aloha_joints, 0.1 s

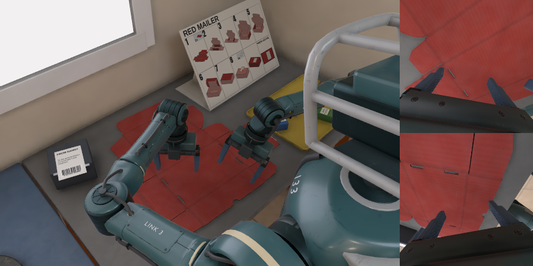R joints 75 43 -85 122 -105 72 -34, 387 -71 55, 12 33 -94, -91 -34 -23, 100. L joints 80 20 -84 82 80 -91 20, 504 59 53, 0 0 -100, -66 -75 0, 100. Torso joints 292. Base. Camera -74 416 836, 57 -44 -69, -61 -79 -1
[1.399, 0.344, -1.469, 1.435, 1.401, -1.590, 0.358, 0.91, 1.305, 0.758, -1.475, 2.132, -1.829, 1.249, -0.594, 0.91, 0.292, 0.000, 0.000, 0.000]

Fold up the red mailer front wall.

[1.373, 0.433, -1.452, 1.589, 1.396, -1.603, 0.575, 0.91, 1.324, 0.778, -1.483, 2.114, -1.769, 1.272, -0.797, 0.91, 0.292, 0.000, 0.000, 0.000]
